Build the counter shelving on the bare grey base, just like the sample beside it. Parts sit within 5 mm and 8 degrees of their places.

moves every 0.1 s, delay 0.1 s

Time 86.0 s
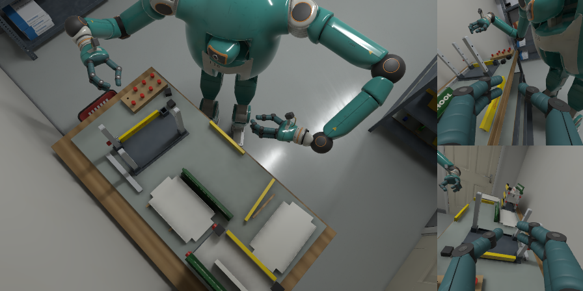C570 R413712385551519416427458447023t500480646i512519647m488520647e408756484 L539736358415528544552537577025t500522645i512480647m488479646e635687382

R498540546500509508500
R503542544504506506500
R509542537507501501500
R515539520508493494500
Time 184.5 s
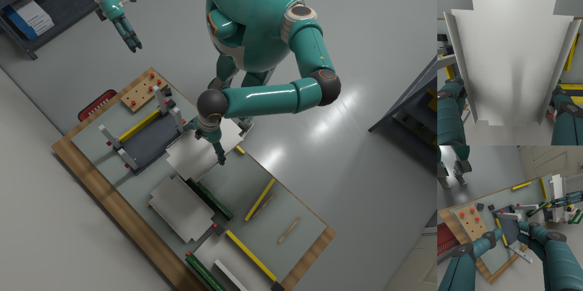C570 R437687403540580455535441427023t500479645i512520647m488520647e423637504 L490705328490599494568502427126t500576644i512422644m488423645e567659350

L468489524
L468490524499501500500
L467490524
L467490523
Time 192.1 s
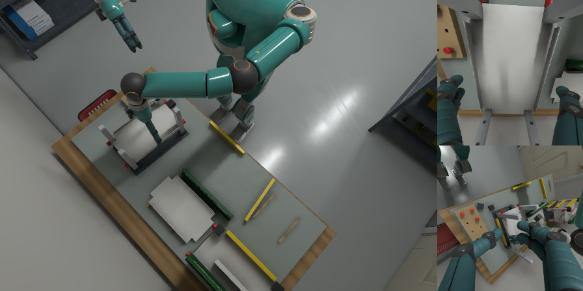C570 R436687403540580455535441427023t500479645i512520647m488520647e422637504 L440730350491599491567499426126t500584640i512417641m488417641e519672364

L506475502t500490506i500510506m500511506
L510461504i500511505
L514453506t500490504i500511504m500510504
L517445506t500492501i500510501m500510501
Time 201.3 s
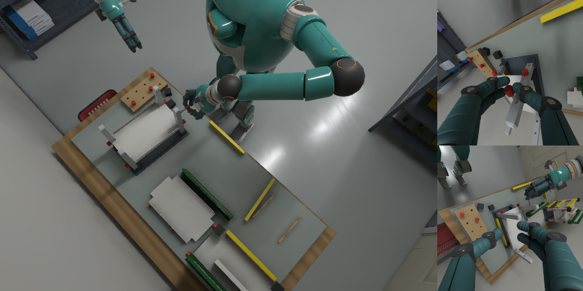C570 R437687403540580455535441427023t500479645i512520647m488520647e423637504 L478722364445582516526535410007t500513646i512491645m488486647e582655353

L496500497
L496500496t500497499i500499500
L497500496i500499500m500505498
L497500497t500498499
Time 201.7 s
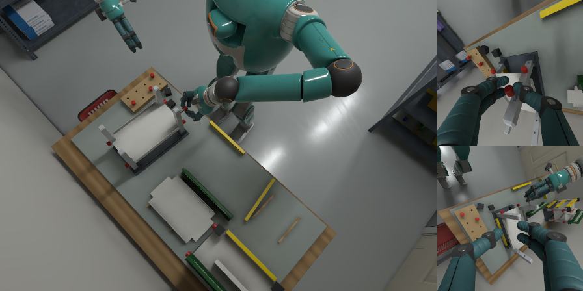C570 R437687403540580455535441427023t500479645i512520647m488520647e423637504 L476722363445582516526535410007t500513646i512490646m488486647e581655352

L496500497
L496500496t500497499
L496500496t500496498m500506498
L496500496t500495498i500501500
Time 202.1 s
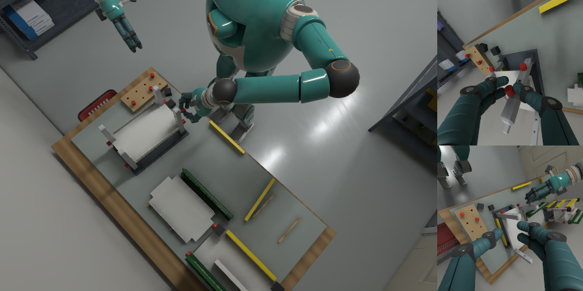C570 R437687403540580455535441427023t500479645i512520647m488520647e423637504 L475722361445582516526535410008t500513646i512490646m488487647e579655352

L496500497m500507498
L497500497t500495498i500502499
L498500498
hold
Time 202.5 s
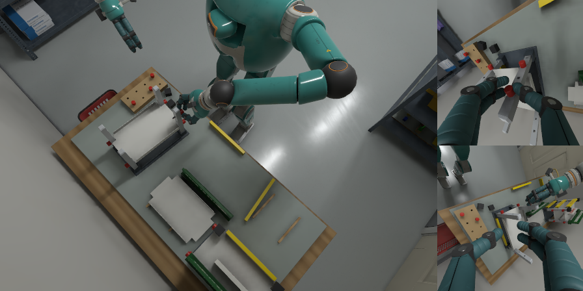C570 R437687403540580455535441427023t500479645i512520647m488520647e423637504 L473722360445582516526535410007t500513645i512491645m488487647e578656352

hold
hold
hold
L500500500499501500500t500498499m500504498
Lt500501500m500501500
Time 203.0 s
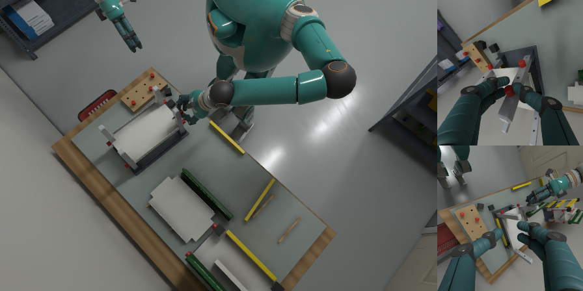C570 R437687403540580455535441427023t500479645i512520647m488520647e423637504 L473722360445582516526535410006t500513645i512491645m488487647e578656352

Lt500502500i500498500m500498500
Lt500503500i500497500m500497500
Lt500504500i500495500m500496500
Lt500506500i500493501m500495500
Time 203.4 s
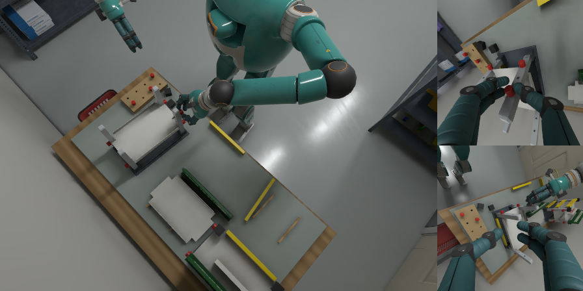C570 R437687403540580455535441427023t500479645i512520647m488520647e423637504 L473722360445582516525534409011t500515645i512489645m488484647e578656352

L503498501t500505500i500493501
L507495502i500495501
L513490503i500497501
L519487503501499500500i500498501m500500499
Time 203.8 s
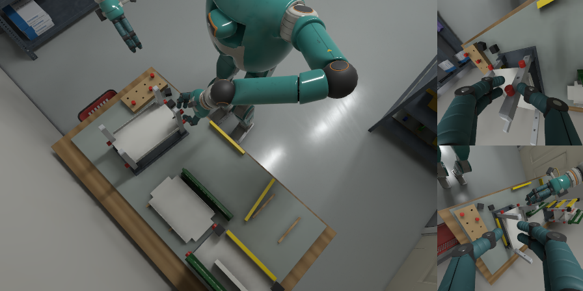C570 R436687403540580455535441427023t500479645i512520647m488520647e423637504 L475720361445582516525534409022t500520645i512482646m488480647e581655352

L528488493501497497500
L536492481500494494500e528500508
L538499467500492491500e525501508
L538505457500491490500e520504505
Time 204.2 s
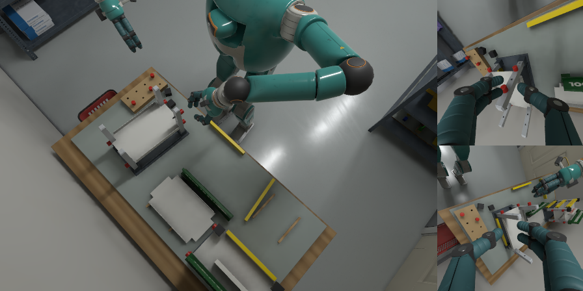C570 R437687403540580455535441427023t500479645i512520647m488520647e423636504 L489716355449585513533533411023t500521645i512481646m488480646e593655355

R499502500500500500500 L537512453500491489500e512506502
L535510451500491489500
L533513451500490489500
L532517451500490488500
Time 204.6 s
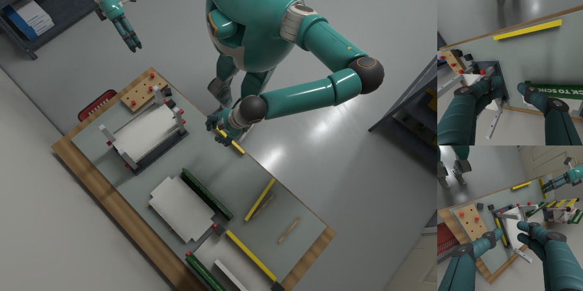C570 R437687403540579454535441428023t500479645i512520647m488520647e423637504 L505720335462592507550527417023t500521645i512481646m488480646e597658356

L531518450499491488500
L530519450499491489500
L530520450499490489500
L529522451500490489500e478505491
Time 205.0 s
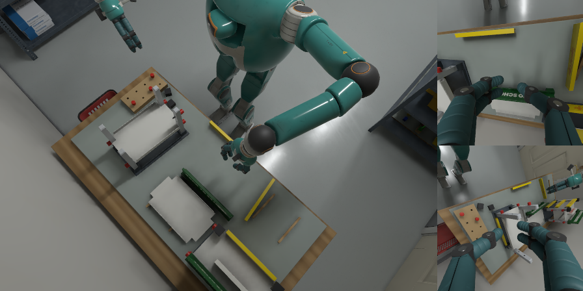C570 R436687403540579455535441427023t500479645i512520647m488520647e422637504 L519728313477597503564517426023t500521645i512481646m488480646e592660353

L528525451500490489500e473507490
L526526452499491489500
L523527459499492490500
L518526467499493492500
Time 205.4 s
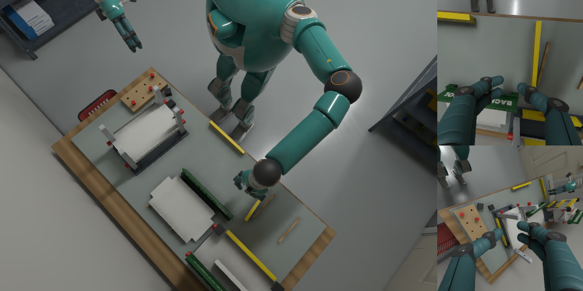C570 R436687403540580455535441427023t500479645i512520647m488520647e422637504 L531739292493600501576506436023t500521645i512481646m488480646e580666348

L512523479499495494500
L506519488499497497500
L502511495
hold
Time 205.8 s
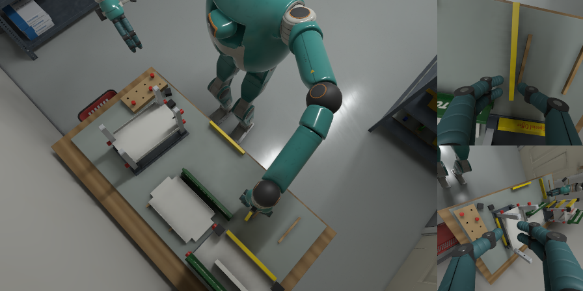C570 R437687403540579455535441427023t500479645i512520647m488520647e422637504 L536749284500600500581500441023t500521645i512481646m488480646e574672346

hold
hold
hold
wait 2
L501504501500500499500
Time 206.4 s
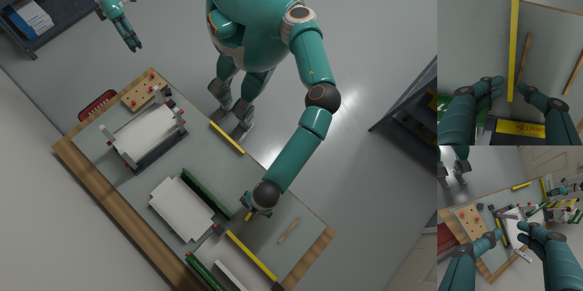C570 R436687403540579455535441427023t500479645i512520647m488520647e422637504 L536749284500600500581500441023t500521645i512481646m488480646e574672346

L503508502
L503512502
L503514501
L502514501
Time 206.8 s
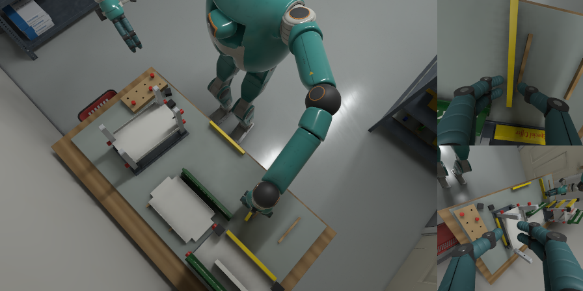C570 R437687403540579455535441427023t500479645i512520647m488520647e422637504 L537753285501600500581499441023t500521645i512481646m488480646e574673346

L501512501
L500509500
L500506500
L500503500
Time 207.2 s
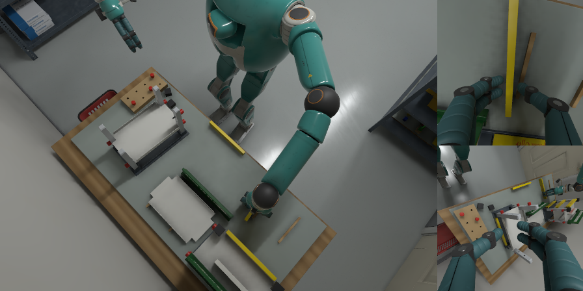C570 R437687403540579455535441427023t500479645i512520647m488520647e422637504 L537757285501600500581499441023t500521645i512481646m488480646e574675345

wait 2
Lt500496500i500505500m500504500
hold
Li500505500
Lt500496500i500505500m500504500
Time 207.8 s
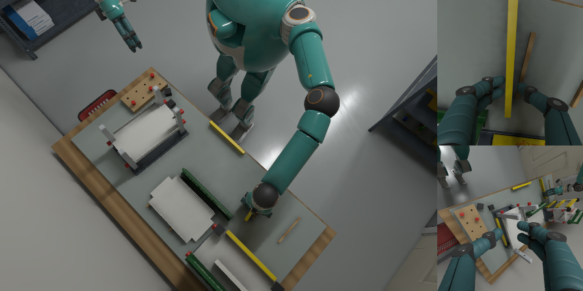C570 R437687403540579455535441427023t500479645i512520647m488520647e422637504 L538757285501600499581499441018t500519645i512485647m488483646e574675345

Lt500495500i500505500
Li500505500m500504501
Lt500494500i500505500m500504501
Lt500494499i500505500m500505500
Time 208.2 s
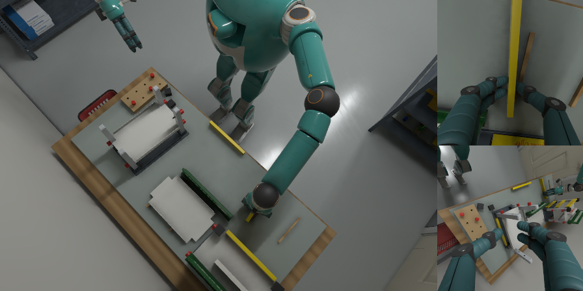C570 R437687404540579455535441427023t500479645i512520647m488520647e422637504 L538757285501600499581499441012t500518646i512490647m488487647e574675345

Lt500493499i500505500m500506500
L498501501t500498499i500501500m500506500
L498494501501500500500t500497499i500503499m500503500
L498486501t500492497i500506497m500503498
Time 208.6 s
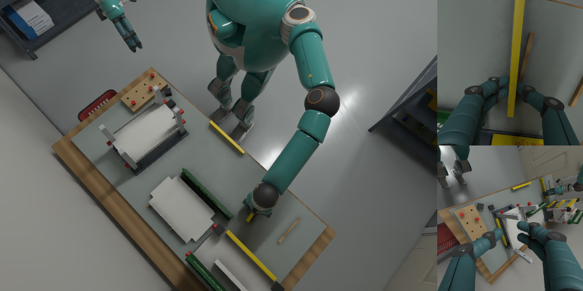C570 R437687403540579455535441427023t500479645i512520647m488520647e422637504 L538757285501600500581499441008t500517647i512492648m488492648e574675345

L500477500t500487495i500510495m500506496
L500473500t500484493i500512494m500509495
L497476502501500502500
L493479503502501503500t500486494
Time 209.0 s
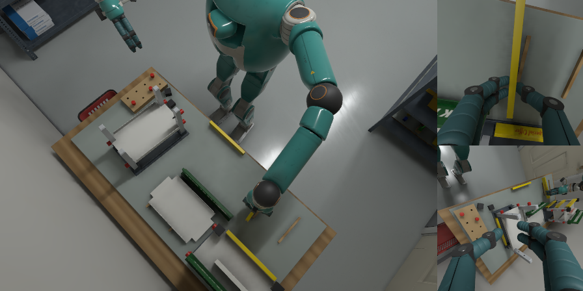C570 R437687404540579454535441428023t500479645i512520647m488520647e422637504 L537747285501600500581499441006t500515646i512493647m488492646e576670346

L487476505502504504500
L481470507502507505500
L477467509502510506500
L474467510502512506500e491487504
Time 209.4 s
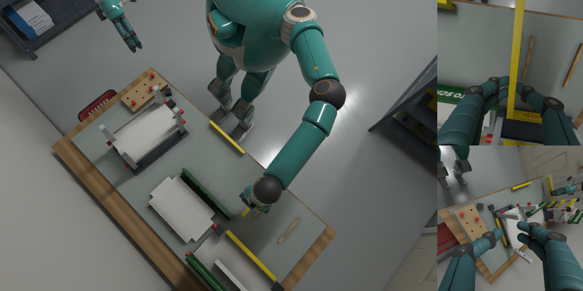C570 R437687403540579455535441427023t500479645i512520647m488520647e422637504 L531736288494600503576507435006t500515646i512493647m488492646e575666347

L472468511501515506500
L471469512500517506500
L471471513499518505500
L470471513498519505500
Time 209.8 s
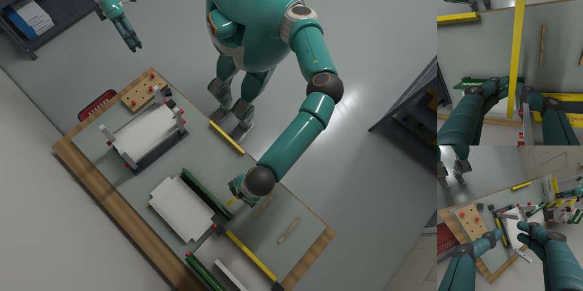C570 R436687403540579455535441427023t500479645i512520647m488520647e422637504 L518722293486599506558514420006t500515646i512493647m488492646e571661349

L469472515498520505500
L468473516497521505500
L469475517496522505500
L468475518496523504500
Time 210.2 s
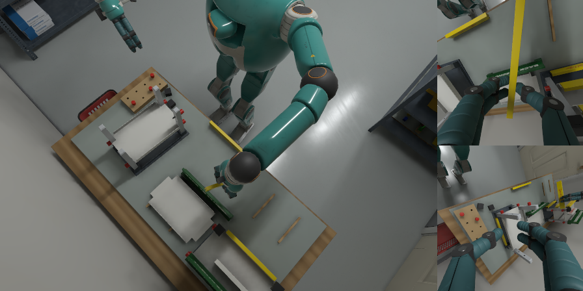C570 R436687403540579455535441427023t500479645i512520647m488520647e422637504 L505710299481598507530513405006t500515646i512493647m488492646e565658350

L469477519496523504500
L469477520495524504500
L469478521494525504500
L469479523494525504500
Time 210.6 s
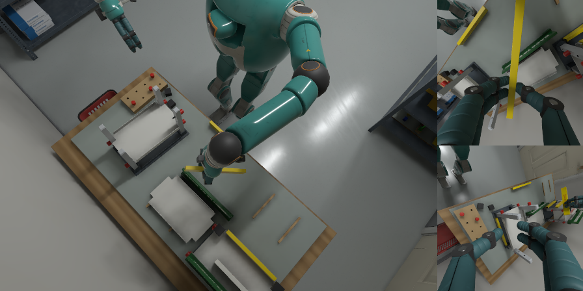C570 R437687403540580455535441427023t500479645i512520647m488520647e422637504 L491699308478597508493507400006t500515646i512493647m488492646e558654352

L469481524494525503500
L468482526494526503500
L469483527493527503500e480490509
L470484527493528503500
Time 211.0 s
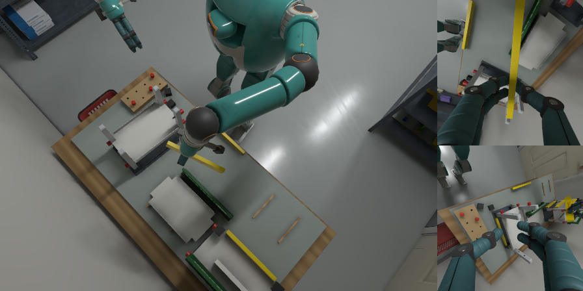C570 R437687403540580455535441427023t500479645i512520647m488520647e422637504 L477691319476597508456496410006t500515646i512493647m488492646e550651356

L470485529493528502500
L470489530492528502500
L470490531492529502500
L471492532492529502500
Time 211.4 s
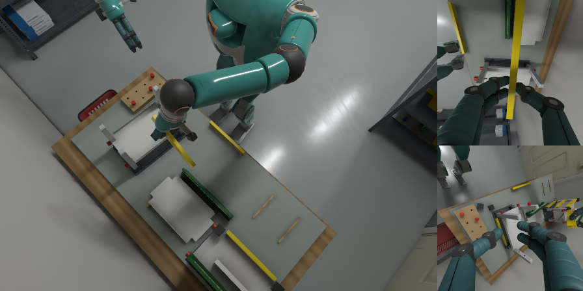C570 R436687403540579455535441427023t500479645i512520647m488520647e423637504 L464685332476597507423485438006t500515646i512493647m488492646e541649360

L472494533492529501500
L472496534492530501500
L472499535492531501500
L473503535492531500500
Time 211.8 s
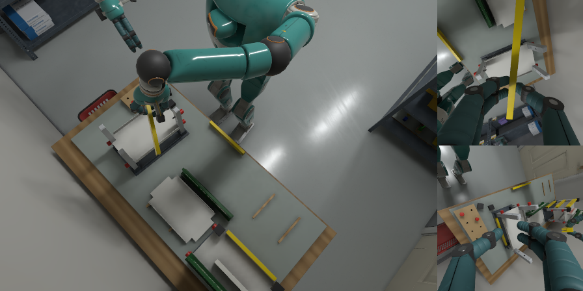C570 R437687403540580455535441427023t500479645i512520647m488520647e423637504 L452683346477597506404479480006t500515646i512493647m488492646e532648366

L474507535492531499500
L475510535492532499500
L477516533492532498500
L479521530493530498500e478505514
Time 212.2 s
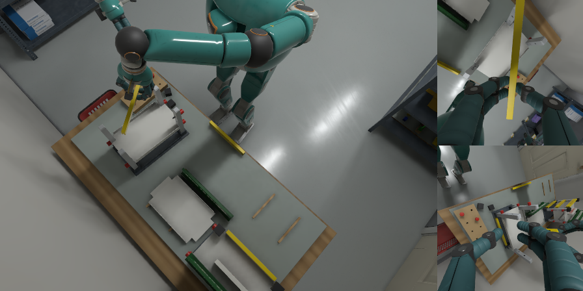C570 R436687403540580455535441427023t500479645i512520647m488520647e423637504 L441687361481598504406481529006t500515646i512493647m488492646e522650372

L481528527494529497500
L484534521495526496500
L489539513496521495500
L494542504497516494500
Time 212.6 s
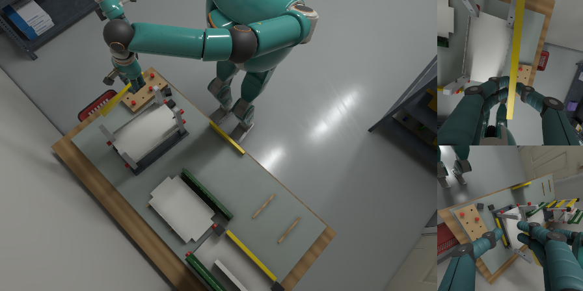C570 R436687403540579455535441427023t500479645i512520647m488520647e422637504 L433700372488599502425490565006t500515646i512493647m488492646e513656377

L499542496498510494500
L503541491499505494500
L505537490500501495500
L505531491500499496500
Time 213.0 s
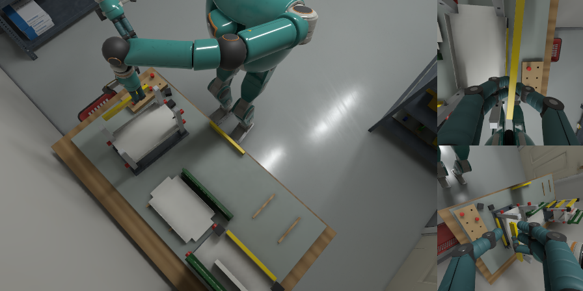C570 R436687403540579455535441427023t500479645i512520647m488520647e422637504 L433718370497600500434498575006t500515646i512493647m488492646e509665376

L503523495
L501516498t500487495m500510495
L500508500
hold
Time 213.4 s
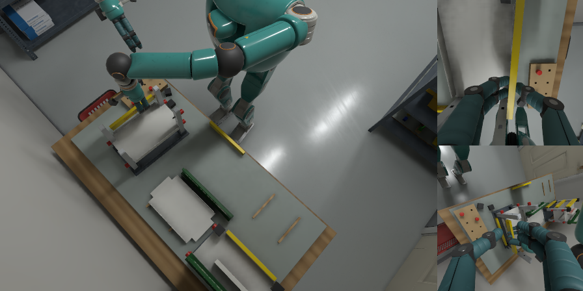C570 R437687403540579455535441427023t500479645i512520647m488520647e422637504 L434727368500600500433500574006t500515646i512493647m488492646e509668375

hold
hold
hold
hold
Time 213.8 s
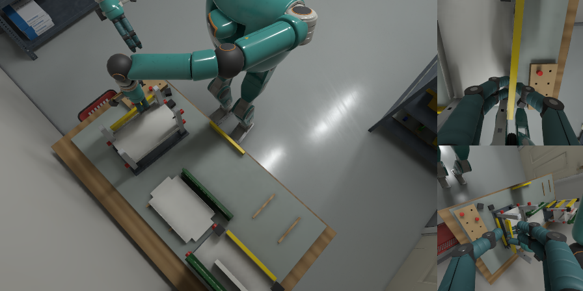C570 R436687403540579455535441427023t500479645i512520647m488520647e422637504 L434727368500600500433500574006t500515646i512493647m488492646e509668375

hold
L500496500
L500493499
L500494499497499502500
L501497500495499504500
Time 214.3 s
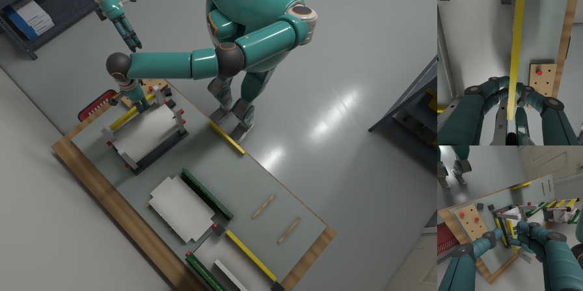C570 R436687403540579455535441427023t500479645i512520647m488520647e422637504 L434725368499600499433500574006t500515646i512493647m488492646e510667374

L502500499494498505500
L502502499495498505500
L501502500497499503500
hold
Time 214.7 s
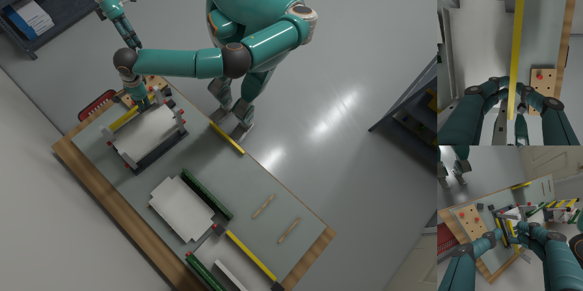C570 R437687403540579455535441427023t500479645i512520647m488520647e422637504 L435726368492599491431501572006t500515646i512493647m488492646e514664371

R500500500
hold
L500500500
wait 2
L500501500
L500503500
L500504500499500500500
